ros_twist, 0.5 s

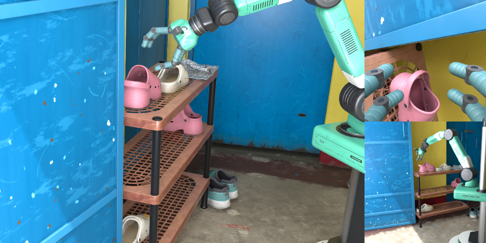R 678 -274 890, 61 -51 -61, 29 -57 77, 65, tips 18 -45 147, 18 36 146, -18 36 146, -18 -36 146. Camera 1331 1120 1231, -45 -83 -34, -88 46 5

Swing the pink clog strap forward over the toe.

twist: {linear: {x: 0.039, y: -0.051, z: -0.033}, angular: {x: -0.22, y: 0.18, z: 0.12}}
gripper: {position: 0.072}
thumb: {thumb_x: 0.000, thumb_y: 0.001, thumb_z: 0.000}
index: {index_x: 0.000, index_y: 0.001, index_z: 0.001}
middle: {middle_x: 0.000, middle_y: 0.001, middle_z: 0.001}
ring: {ring_x: 0.000, ring_y: -0.001, ring_z: 0.001}
